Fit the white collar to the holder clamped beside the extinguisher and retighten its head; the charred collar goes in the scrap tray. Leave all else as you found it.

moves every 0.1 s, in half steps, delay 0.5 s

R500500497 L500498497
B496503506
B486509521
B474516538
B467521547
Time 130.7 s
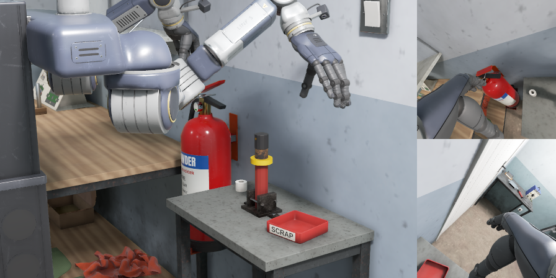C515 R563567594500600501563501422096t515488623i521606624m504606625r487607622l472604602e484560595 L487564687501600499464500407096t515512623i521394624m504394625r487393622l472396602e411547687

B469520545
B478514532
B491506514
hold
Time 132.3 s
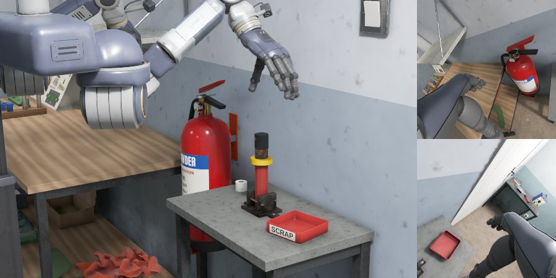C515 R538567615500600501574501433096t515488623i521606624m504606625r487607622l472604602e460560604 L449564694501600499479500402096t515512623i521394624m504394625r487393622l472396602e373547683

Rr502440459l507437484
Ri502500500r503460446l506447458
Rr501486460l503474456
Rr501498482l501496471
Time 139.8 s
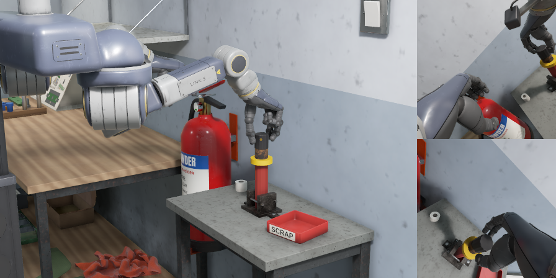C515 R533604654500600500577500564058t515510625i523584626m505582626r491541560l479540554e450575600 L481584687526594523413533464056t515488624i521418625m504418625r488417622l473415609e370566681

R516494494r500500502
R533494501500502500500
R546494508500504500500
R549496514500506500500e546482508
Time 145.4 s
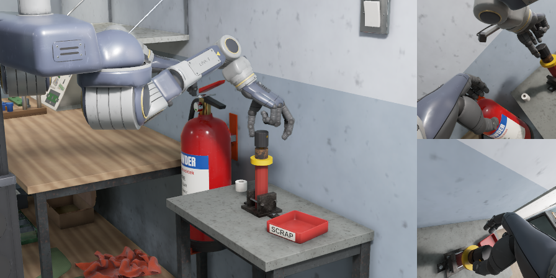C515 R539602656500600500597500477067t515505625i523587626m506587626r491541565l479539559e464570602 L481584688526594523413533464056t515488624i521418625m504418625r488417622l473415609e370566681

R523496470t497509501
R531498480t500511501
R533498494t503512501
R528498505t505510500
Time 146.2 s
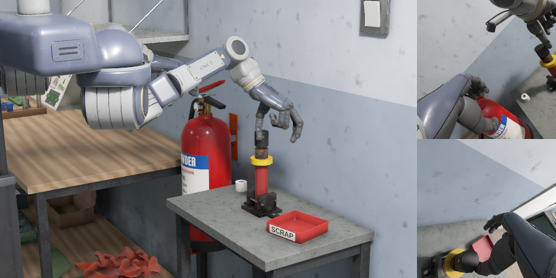C515 R545602647499600500597500477066t510506624i523587626m506587626r491541565l479539559e463572602 L481584687526594523413533464056t515488624i521418625m504418625r488417622l473415609e370566681

R499500526t504493500
R504500522t502491500
R506498512t499493500
Rt497497500
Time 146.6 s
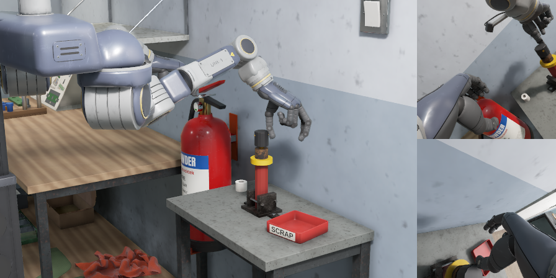C515 R548602651500600500597500477057t515515624i523587626m506587626r491541565l479539559e469569602 L481584687526594523413533464056t515488624i521418625m504418625r488417622l473415609e370566681

hold
hold
R481500503500514500500t499505500i500498499m500496499
R460500509500526500500t499506500m500495499
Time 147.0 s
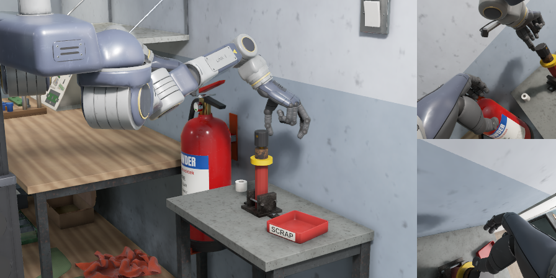C515 R549602657500600499597500477065t518507624i523587626m506587626r491541565l479539559e474565602 L481584688526594522413533464056t515488624i521418625m504418625r488417622l473415609e370566681

R451498500500530500500i500496500m500495500
R449498489500530500500t500505500i500495500m500495500
R451502476500530500500t500504500i500495500m500496500
R457506467500528500500t500504500i500495500m500495500
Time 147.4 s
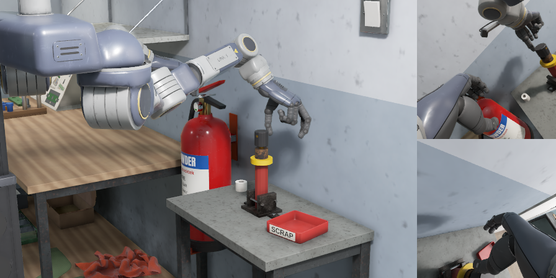C515 R548602657499600500596500473065t515507624i523586626m506587625r491541565l479539559e475564602 L481584687526594523413533464056t515488624i521418625m504418625r488417622l473415609e370566681

R473506476500518500500t500504500i500495500m500495500
Rt500504500i500495500
Rt500504500i500495500m500496500
Rt500504500i500495500m500496500
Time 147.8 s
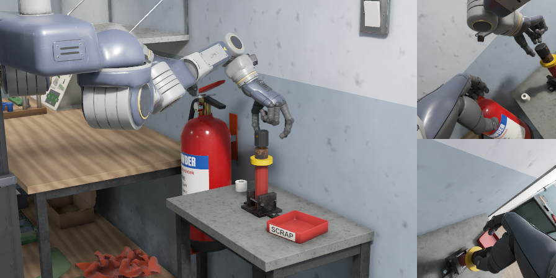C515 R537602656500600500587500452052t515513624i523581625m506580625r491541565l479539559e472563603 L481584688526594523413533464056t515488624i521418625m504418625r488417622l473415609e370566681

Rt500504500i500495500m500496500
Rt500504500i501495500m500496500
Rt500504500i501495500m500496500
Rt500499500i500495500m500496500
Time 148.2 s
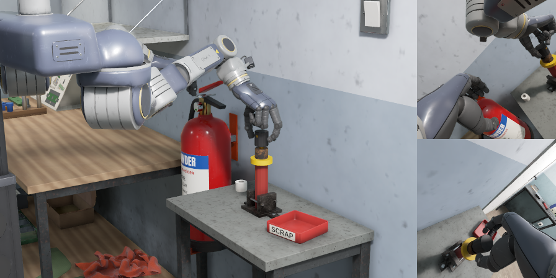C515 R534603654500600500583500445042t515518624i523575625m506575625r491541565l479539559e469565603 L481584688526594523413533464056t515488624i521418625m504418625r488417622l473415609e370566681

Ri500495500m500496500
Ri499500500m500496500
Ri500501500m500496500
R497498498500498500500m500496500
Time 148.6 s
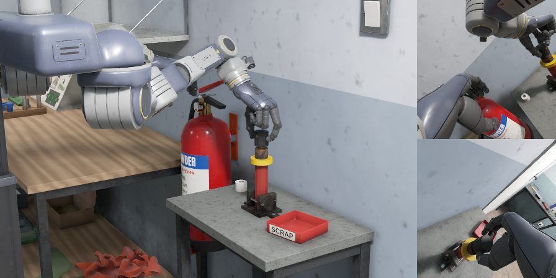C515 R534603654500600500583500445033t515521624i524569625m506570625r491541565l479539559e469565603 L481584688526594523413533464056t515488624i521418625m504418625r488417622l473415609e370566681

R498498499500480500500t500505499i500496499m500499499e476510500
R498500499500460500500t501511498i499493498m500496498r499500498l500501498
R497500498500444500500t501515497i499491498m500494497r499500497l501500497
R498498496500434500500t501516497m500493497
R498498496500430500500t501517497i499490498m500492497r500500497l501500497e449532489
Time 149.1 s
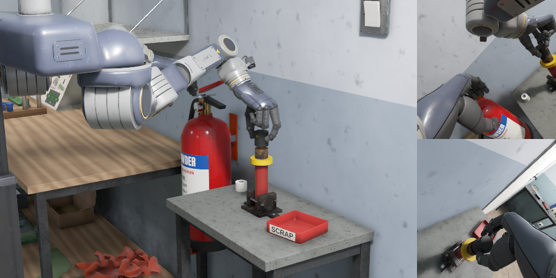C515 R534603654500600500583500445032t515520624i524568626m506566625r491541565l479539559e469565603 L481584687526594523413533464056t515488624i521418625m504418625r488417622l473415609e370566681

R498498496501430498500t501518496i498489497m500491497r500500497
R498498496501432498500t501519495i498488496m500490496l500500497
R499498494500432500500r500501497l500500498
R499498494500430500500m499490496l500500498e491498499
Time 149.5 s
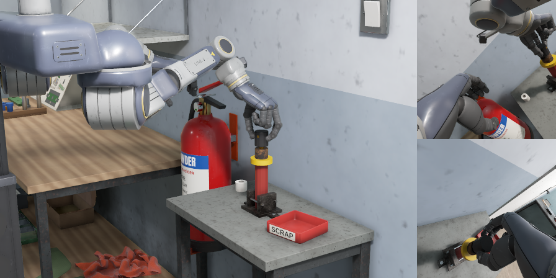C515 R534603654500600499597500474028t515523624i524567625m506566625r490541563l479539557e457573601 L481584687526594522413533464056t515488624i521418625m504418625r488417622l473415609e370566681

R499498494500430500500
R499498494500432500500r500501498l500501498
R499498494500432500500
R499498494500430500500e533484508
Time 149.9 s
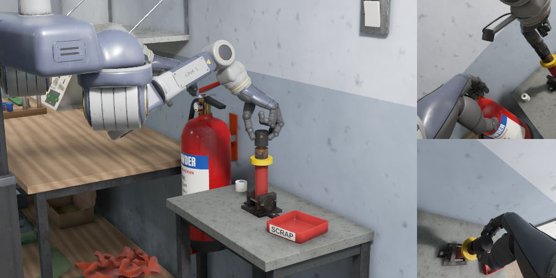C515 R534603654500600500597500526028t516524624i524567625m507566625r490540560l479539554e450577600 L481584688526594522413533464056t515488624i521418625m504418625r488417622l473415609e370566681

R499498494500430500500t500518495r500501498l500501499
R500498493500430500500
R500498493500430503500e559476507
R500498493500430503500
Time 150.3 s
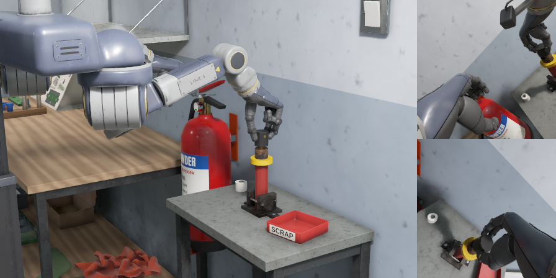C515 R534603654500600499571500570027t516524624i524567625m506566625r490542558l479540552e452576600 L481584688526594523413533464056t515488624i521418625m504418625r488417622l473415609e370566681

R500498493500430500500
R500498493500430500500
R502498494499432502500
R502498494499432502500
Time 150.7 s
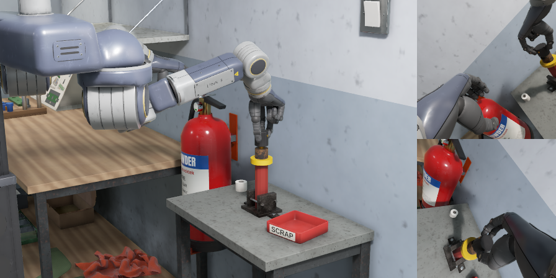C515 R534603654501600500527500596027t516524624i524567625m506566625r490543556l478541551e462571602 L481584688526594522413533464056t515488624i521418625m504418625r488417622l473415609e370566681

R503498492499432502500e581468481
R503498492502438501500e575466479
R503498492502450501500
R503494492500472500500
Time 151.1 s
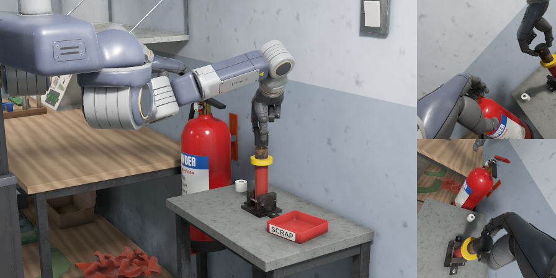C515 R533603654501600500475500597027t515524624i524567625m506566625r490543556l478541551e477568601 L481584688526594523413533464056t515488624i521418625m504418625r488417622l473415609e370566681

R503490492
hold
hold
Rt499518495l500501500
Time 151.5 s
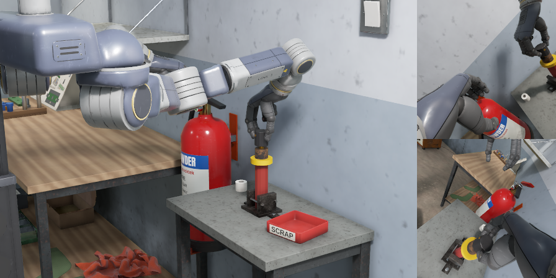C515 R533603654500600501433500575027t515524624i524567625m506566625r490543556l478541551e491562597 L481584688526594523413533464056t515488624i521418625m504418625r488417622l473415609e370566681

hold
Rt499513497i499490498m500492498
R503490492500500500500t500504499i500497499m500497499
R503490492500498500500t501499500i500501500m500501500l500499500
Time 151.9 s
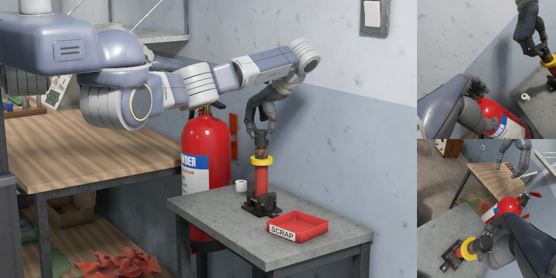C515 R533603654500600501428500569027t515524624i524567625m506566625r490543556l478541551e493561597 L481584688526594522413533464056t515488624i521418625m504418625r488417622l473415609e370566681

Rt501498500i500502500m500502500
Rt500496500i499502500m500502499
Rt500495500i499503500m500503499
R499496494500504500500t500492500i499509499m500511499r500499504l501499504
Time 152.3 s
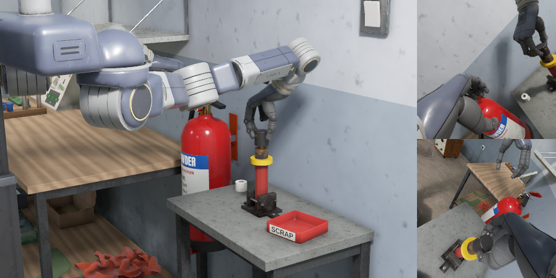C515 R533603654500600501428500569028t515524624i524568625m506566626r490543556l478542551e493561597 L481584688526594523413533464056t515488624i521418625m504418625r488417622l473415609e370566681

R498498496500520500500i500510499m500512499l501499503
R497500498499540502500i500507500m501508500r500498507l501499506
R497500498499564502500i500501500m501502500r500500504
R500498497500582500500m500498500r500500504e412528521
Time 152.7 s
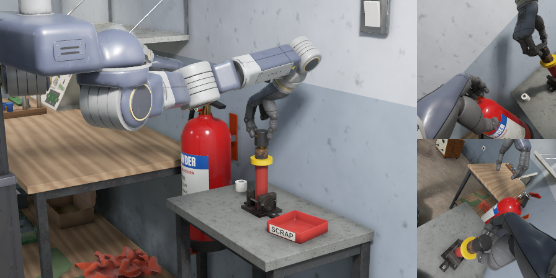C515 R534602654500600501427500568034t515521624i524572626m506570626r490543556l478541551e493561597 L481584687526594523413533464056t515488624i521418625m504418625r488417622l473415609e370566681

R498498496498590499500m500498500r500500502l500500502
R498498496498592499500r500500502l500500502
R500498497501594498500r500500502e413526503
R501498498501594498500r500500502
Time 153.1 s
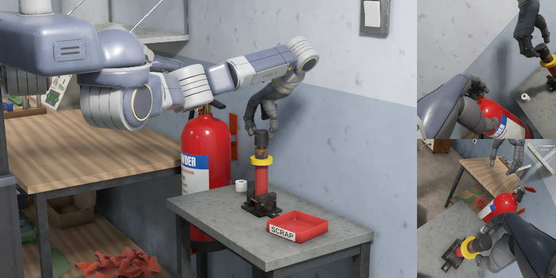C515 R534601654500600500443500582051t515515624i524581625m506581625r490541561l478540555e484565600 L481584687526594523413533464056t515488624i521418625m504418625r488417622l473415609e370566681

R500500497500592500500r500499501l501500501
R500498497500592500500r500499501e445518491
R500498497500592500500
R498498499498592499500
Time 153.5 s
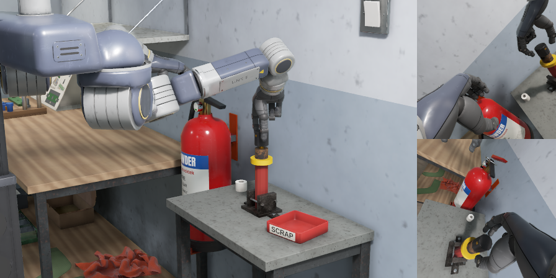C515 R534601654500600500508500600050t516514624i524579625m506579625r490541564l478539558e464571602 L481584688526594522413533464056t515488624i521418625m504418625r488417622l473415609e370566681

R500500500498594499500
R501500498500592500500
R502498497500582500500
R501498496501568498500e529474511
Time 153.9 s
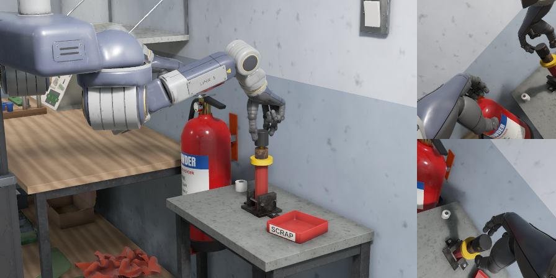C515 R534601654500600500571500571050t516514624i524579625m506579625r490540566l479539560e451575600 L481584688526594523413533464056t515488624i521418625m504418625r488417622l473415609e370566681

R501498496501540498500
hold
hold
hold
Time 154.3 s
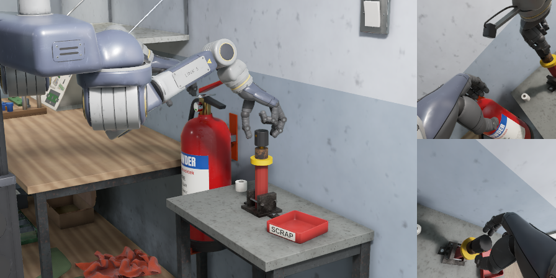C515 R534602654500600499599500511050t516514624i524579625m506579625r490540566l479539560e453575601 L481584688526594523413533464056t515488624i521418625m504418625r488417622l473415609e370566681

hold
hold
R498498499
hold
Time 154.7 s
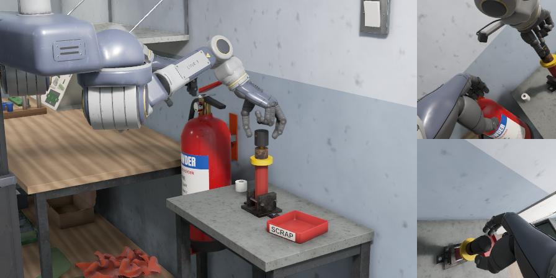C515 R534602654500600499599499486050t516514624i524579625m506579625r490540566l479539560e455572601 L481584687526594523413533464056t515488624i521418625m504418625r488417622l473415609e370566681

hold
R500500497
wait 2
R500504497502514501500t499505500i500495500m500496500
R500506497502526501500
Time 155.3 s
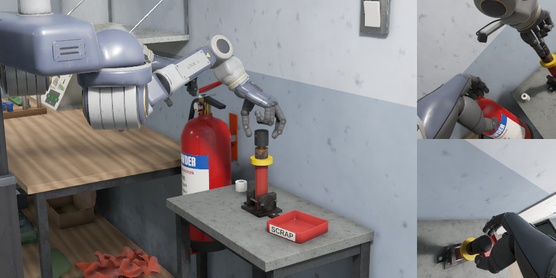C515 R534602654500600499599500486050t516514624i524579625m506579625r490540566l479539560e455572601 L481584688526594523413533464056t515488624i521418625m504418625r488417622l473415609e370566681

R500504497500530500500i500495500m500495500
R501500496500532500500t500503500i500495500m500496500
R500500497502532501500t500503500i500496500m500496500
R500498497502528501500t500503500i500496500m500496500
R501498496500516500500t500503500i500496500m500496500
R501498496500506500500t500503500i500496500m500496500
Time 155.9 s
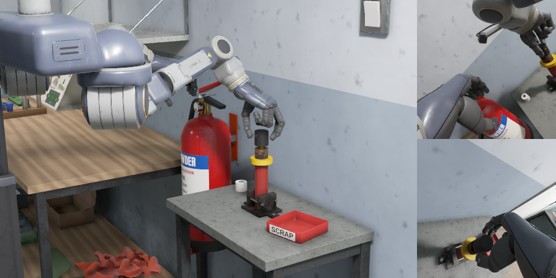C515 R534603654500600500596500471041t515518624i524575625m506575625r490540566l479539560e459571602 L481584688526594523413533464056t515488624i521418625m504418625r488417622l473415609e370566681

Rt500503500i500496500m500496500
Rt500499500i500496500m500496500
Rt500498500i500498500m500501500
R498500496500496500500t501508499i500497499m500497499r500500499l500500499
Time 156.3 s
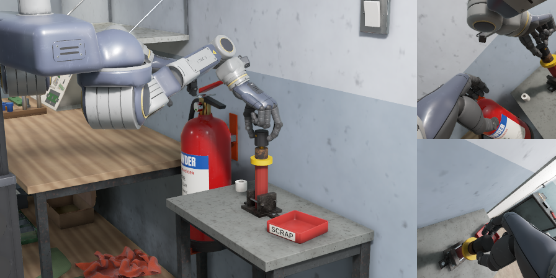C515 R534603654500600500588500453034t515521624i524570625m506570625r490540566l479539560e465567603 L481584688526594523413533464056t515488624i521418625m504418625r488417622l473415609e370566681

R497500498500478500500t501517497i499494498m500494498r500500497l500500497
R497498498500458500500t502519496i499492498m500492497
R498498496500444500500t501514497i499493498m500493498r500500497e450530492
R500498497501434498500t500515497i499491498m499491498r500500497l501501498
R500498497501430498500t500517496i499490497m499490497l501501498
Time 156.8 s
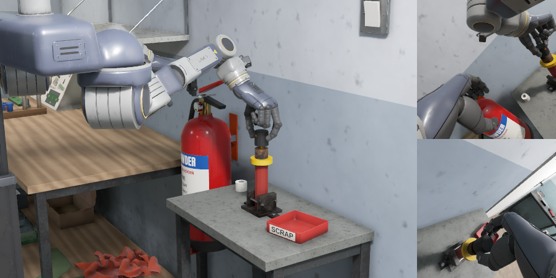C515 R534603654500600500588500453032t515520624i524566625m506568625r490540566l479539560e465567603 L481584687526594523413533464056t515488624i521418625m504418625r488417622l473415609e370566681

R501498496500428500500t501519495i498489497r500500497l501501498
R499498494500428500500t501521494m500490496r500500497l500500498e481504496
R499498494498428499500l500500498
R499498494498430499500t500520494i499489497r500501497l500500498
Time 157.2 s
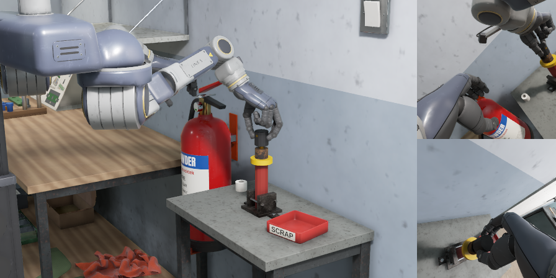C515 R534603654499600500599501485028t516524624i524566625m507568625r490540563l479539557e455573601 L481584688526594522413533464056t515488624i521418625m504418625r488417622l473415609e370566681

R501498496500430500500
R501498496500428500500r499501498l500501498e528482509
R501498496500428500500
R501498496500428500500
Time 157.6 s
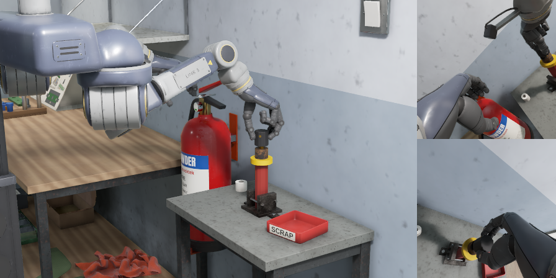C515 R534603654499600500593501538027t516524624i523566625m506567625r491540559l479540554e450575600 L481584688526594522413533464056t515488624i521418625m504418625r488417622l473415609e370566681

R501498496500428500500r500502499l500501499
R501498496499428502500e561474506
R501498496499428502500
R501498496500428500500
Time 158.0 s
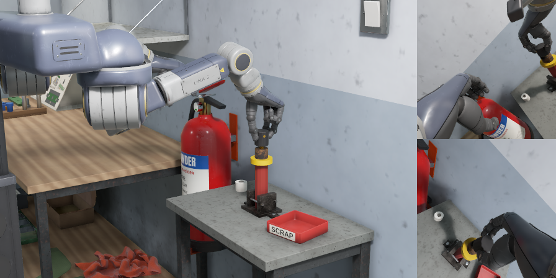C515 R533603654500600500560500580027t515524624i524566625m506567625r490541557l479541552e454573601 L481584688526594523413533464056t515488624i521418625m504418625r488417622l473415609e370566681

R501498496500428500500
R501498496499428502500
R502498494499430502500
R502498494500438500500e575470484
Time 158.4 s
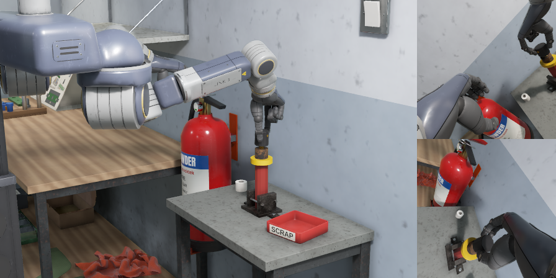C515 R533603654500600500511500599027t515524624i524566625m506567625r490543556l478542551e466569602 L481584688526594523413533464056t515488624i521418625m504418625r488417622l473415609e370566681

R502498494500450500500
R501494496500470500500
R501490496
hold
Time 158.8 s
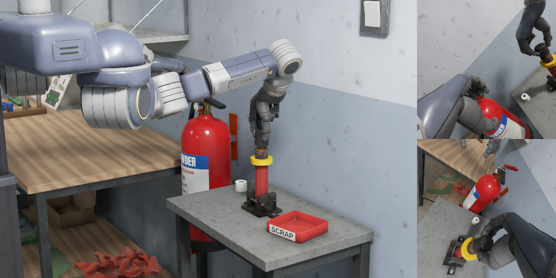C515 R533603654500600500459500591027t515524624i524566625m506567625r490543556l478542551e482565600 L481584687526594523413533464056t515488624i521418625m504418625r488417622l473415609e370566681

hold
hold
R502482494 L524506490501508506500
R506468492500502500500t499520495m500489496 L550516481503516509500
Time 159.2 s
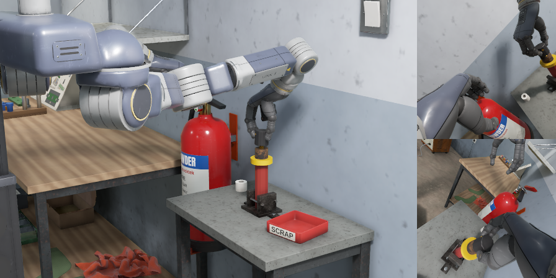C515 R533602654500600500433500575027t516524624i524566625m506567625r490543556l478542551e490561598 L481584687526594523413533464056t515488624i521418625m504418625r488417622l473415609e370566681

R519466484504506498500 L577524473505524513500
R534472475509512497500 L592530469506528516500
R553480466513520495500 L598530464507530517500e604478519
R567488457517528493500t503521494i498491497 L598530461509532516500e605476510
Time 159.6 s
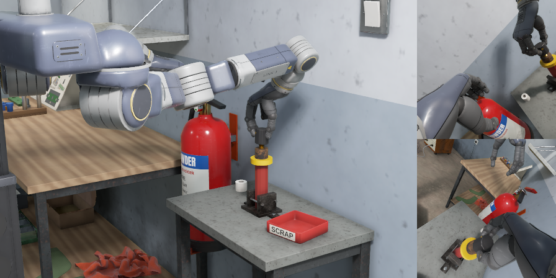C515 R533601654500600500433500575027t515524624i524566625m506567625r490543556l478542551e491560598 L481584687526594522412532464056t515488624i521418625m504418625r488417622l473415609e372565682

R573492451520530489500 L594532456510532514500
R576494451518530488500e512508494 L590532448512530514500
R574492454516528487500e515500493 L581532437512530514500
R566494458514526488500 L575532428512530514500
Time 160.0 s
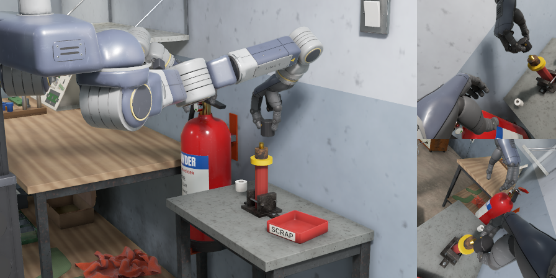C515 R539595651502600505439498579027t513524624i524565625m507567625r490543556l478542551e491559598 L499590682519596521404523483056t515488624i521418625m504418625r488417622l473415609e392562687

R550496467511520491500 L562530421512528511500
R534496475507512493500 L548526424511524508500
R516496487503506495500 L532520440508518506500e553500476
L518512457505512503500e537498482
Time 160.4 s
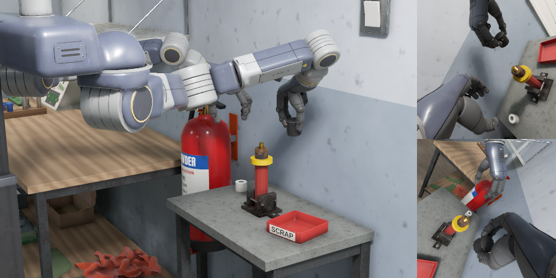C515 R556593642512598517458490590027t514524624i523565625m507567625r490543556l478542551e493561597 L519597672513596525401511507056t515488624i521418625m504418625r488417622l473415609e415558685

L506504477504506501500e519498491
L500502493
Rt504521494
hold
